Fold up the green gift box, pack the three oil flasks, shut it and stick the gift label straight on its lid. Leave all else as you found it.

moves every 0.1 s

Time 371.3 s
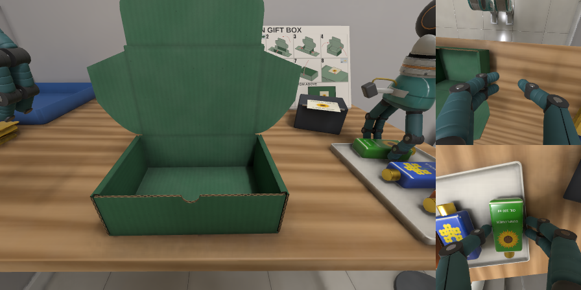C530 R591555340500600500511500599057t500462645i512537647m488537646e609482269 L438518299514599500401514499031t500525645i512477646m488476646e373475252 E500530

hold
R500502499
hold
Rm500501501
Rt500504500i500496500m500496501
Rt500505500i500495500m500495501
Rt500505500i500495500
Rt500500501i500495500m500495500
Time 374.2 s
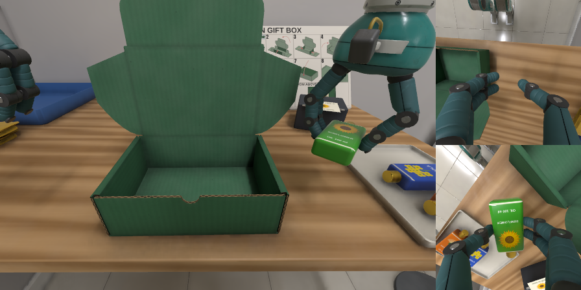C530 R543533311497600502425496566045t500469645i512530646m488531647e609475269 L438519299514599500401514499031t500525645i512477646m488476646e373475252 E500530

R447494483500474499500
R447495487500474499500e463499524
R449497492500475500500e461498522
R452498496500477500500
R455499500500478499500
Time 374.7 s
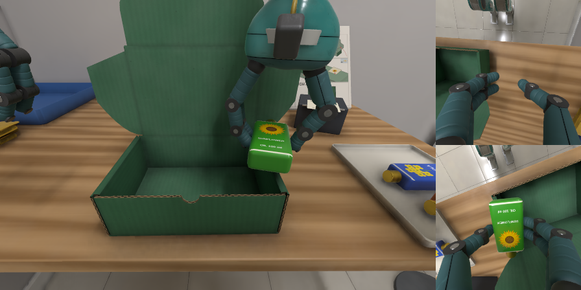C530 R515531306498600500403498524045t500469645i512530646m488531647e590475281 L438518299514599500401514499031t500525645i512477646m488476646e373475252 E500530

R459500504500480499500
R466501507500483499500
R474501507500487499500
R484501505500492500500
R492500503500496500500
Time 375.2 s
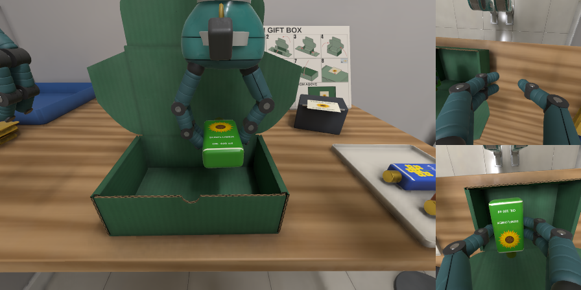C530 R501532309500600500400500500045t500469645i512530646m488531647e572475286 L438519299514599500401514499031t500525645i512477646m488476646e373475252 E500530

hold
hold
hold
R500509500
R500520500500499500500
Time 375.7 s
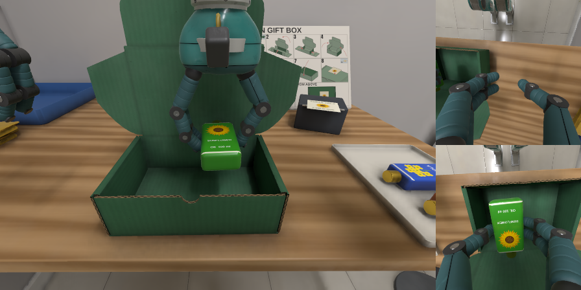C530 R500535309500600500400500499045t500469645i512530646m488531647e571476286 L438519299514599500401514499031t500525645i512477646m488476646e373475252 E500530

R500527499
R500528500
R500530500
R500529500
R500524500
